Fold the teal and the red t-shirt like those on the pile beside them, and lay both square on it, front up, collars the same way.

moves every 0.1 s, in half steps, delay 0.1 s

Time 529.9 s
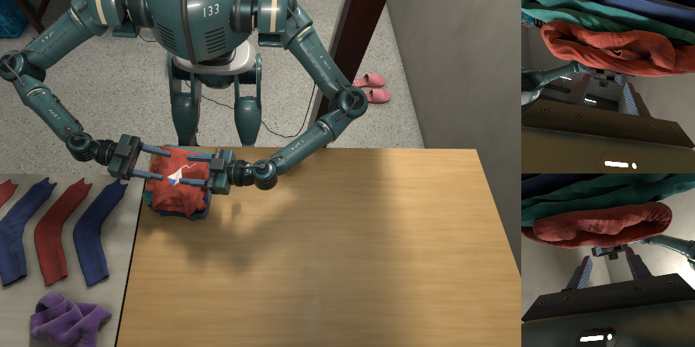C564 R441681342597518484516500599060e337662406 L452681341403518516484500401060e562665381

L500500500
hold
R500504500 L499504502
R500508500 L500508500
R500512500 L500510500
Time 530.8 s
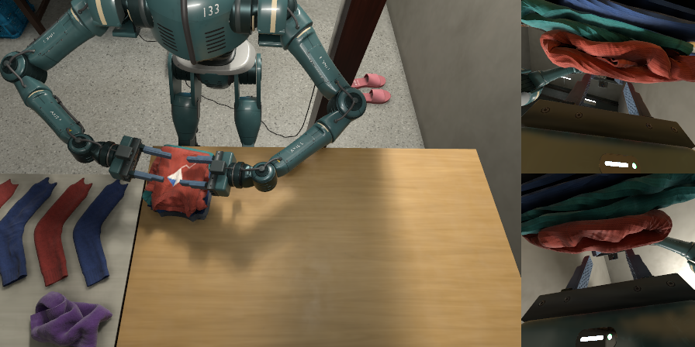C564 R441684342597518484516500599060e338663406 L452684340403518516484500401060e561666381

R500510500e499500497 L500510500e501500498
R500510500e501502498 L500508500e501498498
R500510500 L500508500
R500510500 L500512500
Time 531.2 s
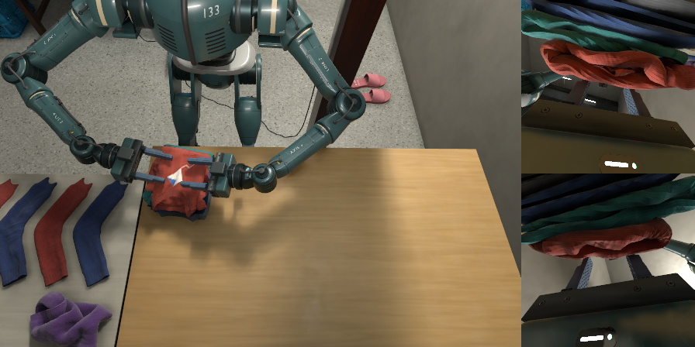C564 R441686342597518484516500599060e338664406 L452686340403518516484500401060e561667381

R500510500 L500510500
R500510500 L500510500
R500510500 L500510500
R500510500 L500510500
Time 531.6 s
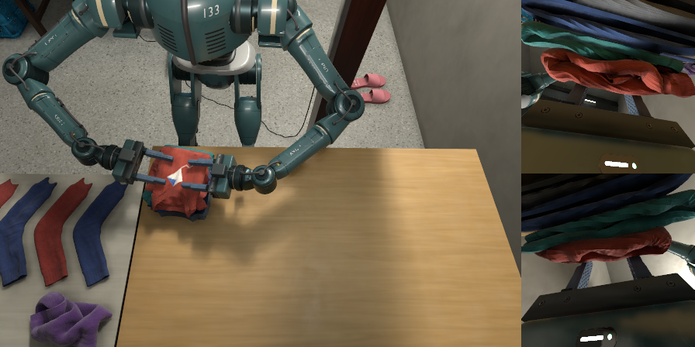C564 R441688342597518484516500599060e338665406 L452688340403518516484500401060e561668382

R500510500 L500510500
R500510500 L500510500
R500510500 L500510500
R500510500 L500510500
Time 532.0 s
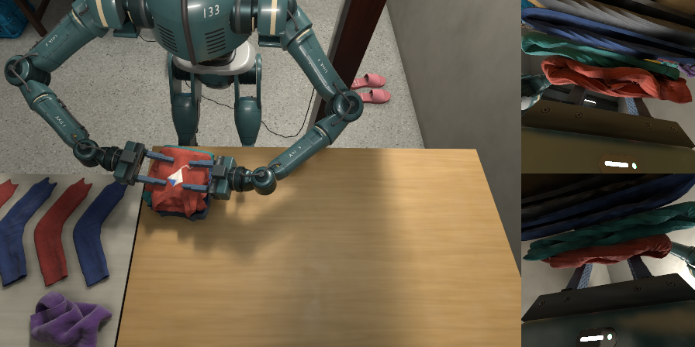C564 R441690342597518484516500599060e339666406 L452690340403518516484500401060e560669382

R500510500 L500510500
R500510500 L500510500
R500510500 L500510500
R500512500 L500512500
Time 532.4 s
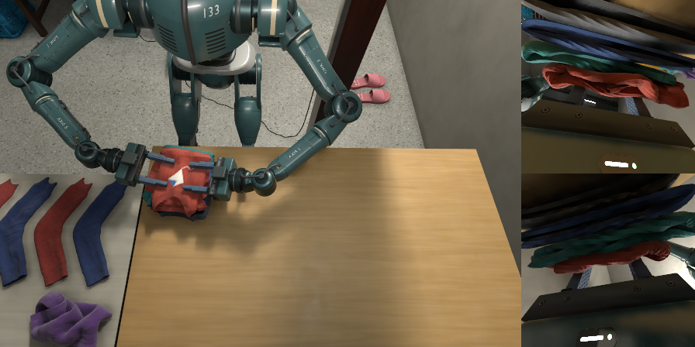C564 R441692342597518484516500599060e339667406 L452692340403518516484500401060e560670382

R500510500 L500512500
R503506499
L500504500497500501500
R500502500
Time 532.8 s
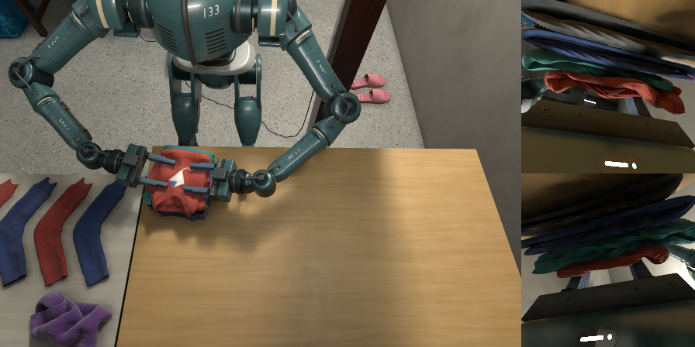C564 R441694342597517484516500599060e340668406 L452694340403517516484500401060e560671382

L500502500500500500500
hold
hold
R500496500498500499500 L500496500
R500488500 L500490500
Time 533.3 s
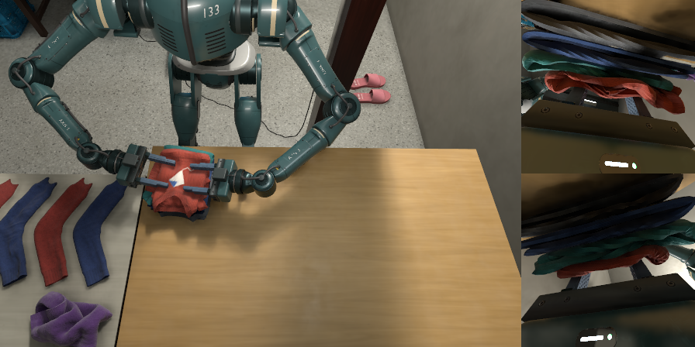C564 R441694342597518484516500599060e340668406 L452694340403517516484499401060e560671382

R500484500 L500484500
R500482500 L500482500
R500480500 L500480500
R500478500 L500478500501500498500
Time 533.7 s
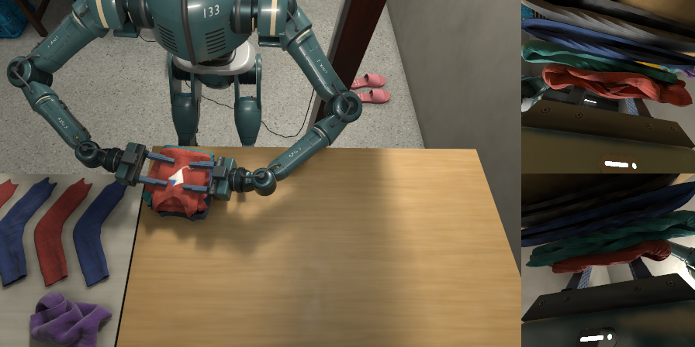C564 R441691342597517484516500599060e339667406 L452691341403517516484500401060e560670382

R500476500 L500476500
R498476499 L500474500
R498474499499498502500 L500472500
R500472500499498502507 L501472498500500500507
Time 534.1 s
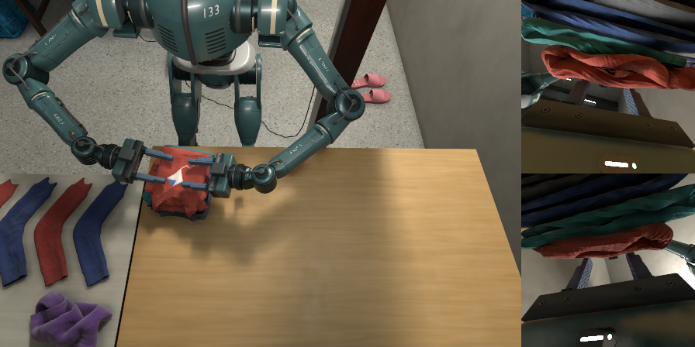C564 R441686342597517484516500599060e338665406 L452686341403518516484500401060e561667382

R497474501501500506500 L504474498500500493500
R490474500501500513513 L508474498499500487508e513458492
R482474502503500517500 L516474498497500483500
R478474504503500517507 L523474498497500483506
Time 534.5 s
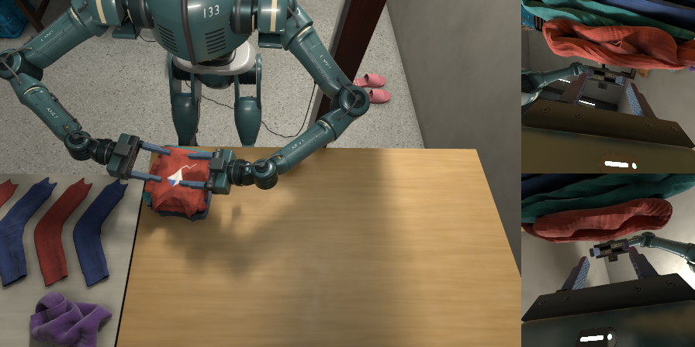C564 R439680342596524485515501599073e336657405 L453680340404524515484501401074e564659380

R471474504503500517500 L529474496497500483500
R467474506503500517506 L534474496497500483506
R462474506503500517500 L539474495498500484500
R459476506502498516505 L542474495498500484506
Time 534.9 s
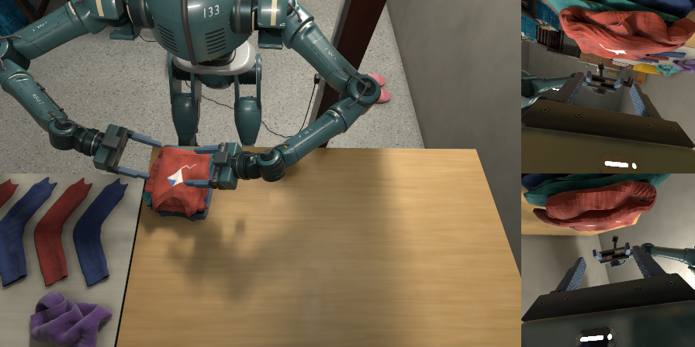C564 R434675343593534485516500599086e333650407 L459675340407535515484500401086e567652381

R458476505502498516500 L543476493498500484500
R458478505503500514505 L542478495498500484504
R458478505501500513500e488474521 L542478495499500487500
R459480506501500513504e489472519 L541480496498500489504
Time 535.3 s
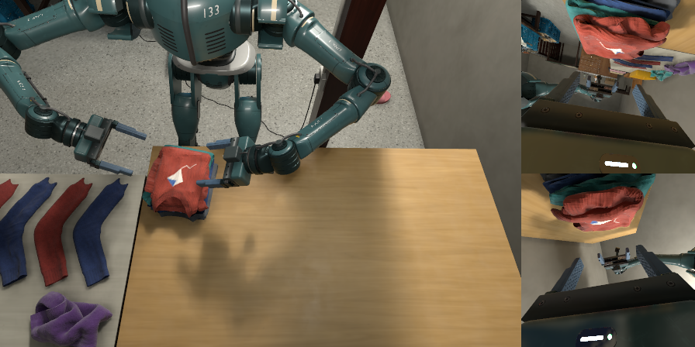C564 R425670345588545486515500599096e330644411 L468670339412545514485501401096e571645383

R462482506502500511500e492478516 L537482496498500489500
R468484505502500508500e494490513 L532484495500500490500e507478507
R480490501501500506500 L519490496499500494500
L507496500
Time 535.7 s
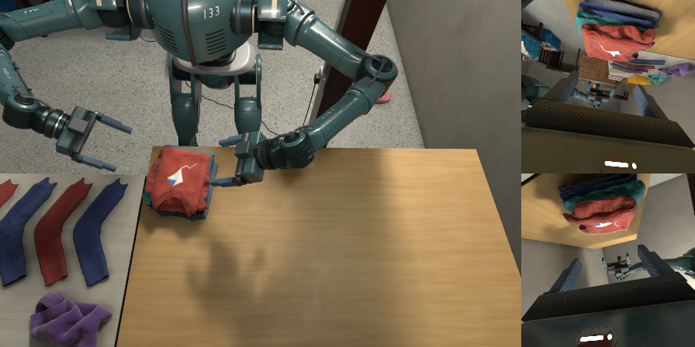C564 R416666346584552486516501599100e328639415 L476666338416553513485501401100e573641385

R500500500
hold
R499498502 L500498500
R498492503501500503500 L503492502501500496500
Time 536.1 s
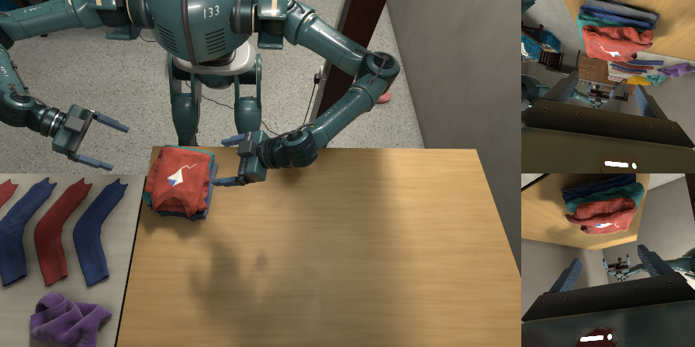C564 R415665346584553487516501599100e328639416 L477665338416553513485500401100e574640386

R496484507500500507500 L508484506500500493500
R494478508500500510500 L512478508497500491500
R492476509502500511500 L515476510498500489500
R490474510504500512500 L518472510499500487500
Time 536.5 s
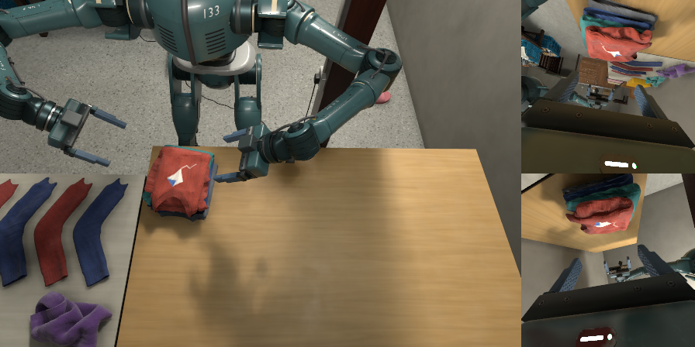C564 R414661347581558487516501599100e328637416 L479661339419558512485500401100e574638386

R492472512503500514500 L518470510497500486500
R491470513503500514500 L517470511497502486500
R489468512503500514500 L518470512497502486500
R489468512503500514500 L518468510497500486500
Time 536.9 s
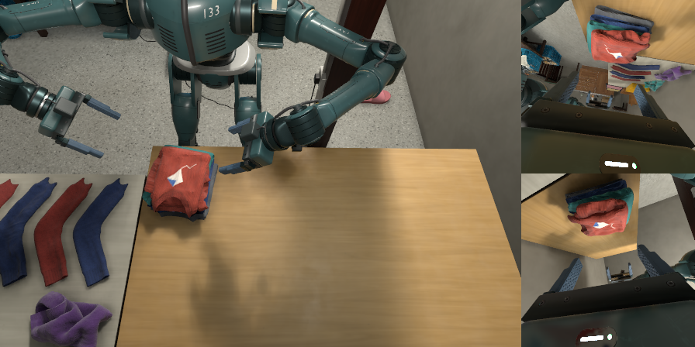C564 R412655350574566488516500599100e328634416 L483655341426566512484500401100e575633388

R490470510503498514500 L517468511499500487500
R492472512501498513500 L517472511499500487500
R493474510502500511500 L515474510499500487500
R492478509502500511500 L513476509498500489500
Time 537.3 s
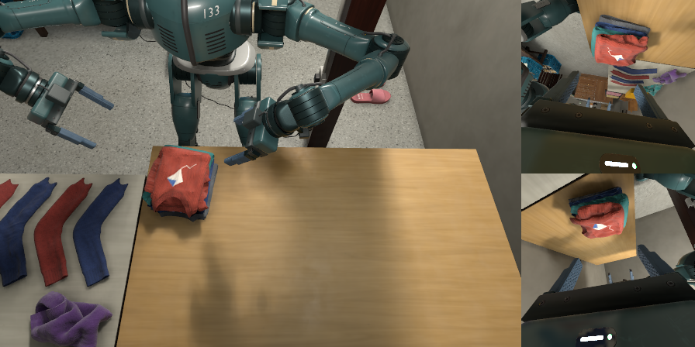C564 R410649352568573489515500599100e329631415 L487649344433573511485500401100e575629389

R493482507502500508500 L511480505498500492500
R495488504501500506500 L508490503
L502496501
R500500500
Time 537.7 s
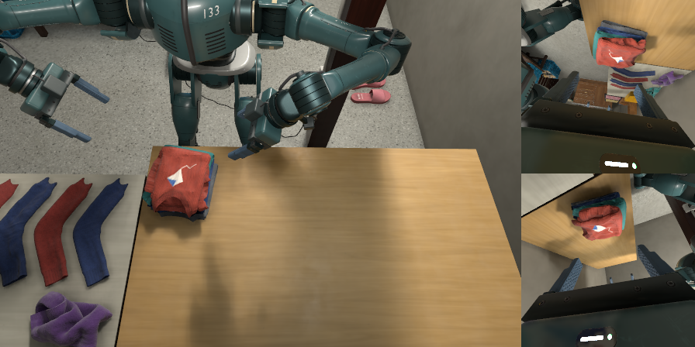C564 R409645354564577490516500599100e329628414 L489646345436577510485500401100e575626389

hold
hold
hold
hold
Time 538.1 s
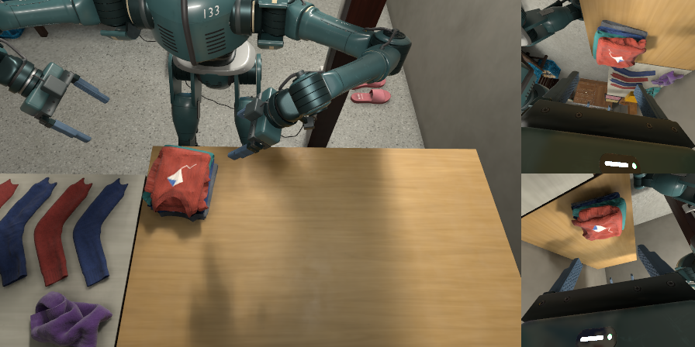C564 R409646354564577490515500599100e329628414 L489645345436576510484500401100e575626389

hold
hold
hold
hold
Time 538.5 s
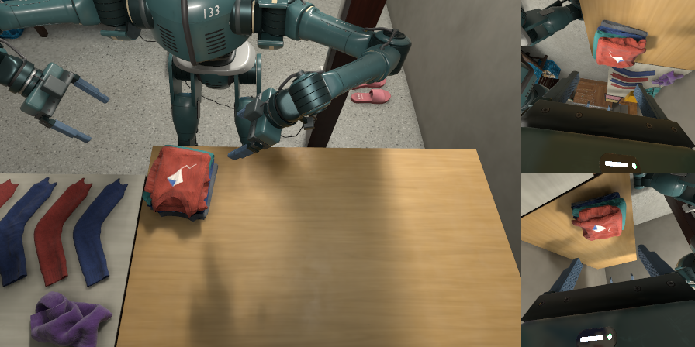C564 R409646354564577490515500599100e329628414 L489645345436576510484500401100e575626389

done
